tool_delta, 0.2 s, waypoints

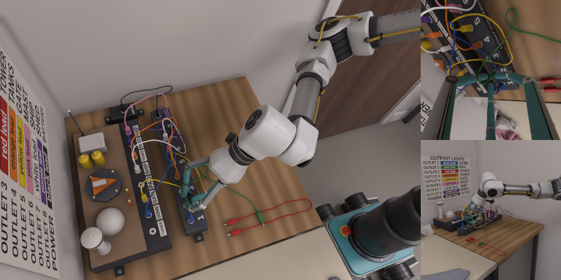R -18 726 256, -52 83 -19, 69 28 -67, 17, tips 0 -14 199, 14 8 200, -13 7 199. Base. Camera 802, 4 86 51, 100 -5 0

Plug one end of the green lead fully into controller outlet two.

R500500500500500500492t500505500i496498500m503498500 B500500500
